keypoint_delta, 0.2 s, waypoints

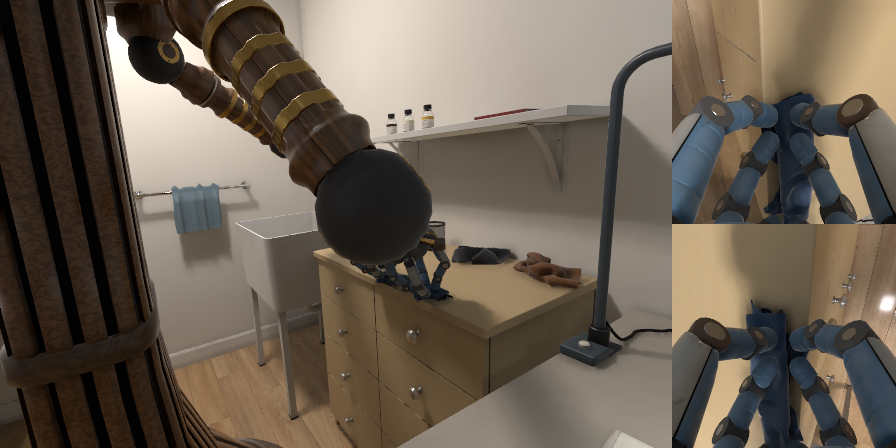R 194 311 781, 36 92 18, -91 29 30, 24, tips 0 -22 178, 21 0 178, 0 22 177, -21 0 178. L 106 311 933, 34 92 21, 21 -29 93, 22, tips 0 22 178, 21 0 178, 0 -20 178, -22 0 177. Base. Camera 494, -1 18 98, 100 7 0

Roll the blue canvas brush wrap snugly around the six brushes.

R511499505488506496499501491t500504498i493500497m500494497r507500496 L511499504491504494492501502t500500500i498500499m500502499r501500500
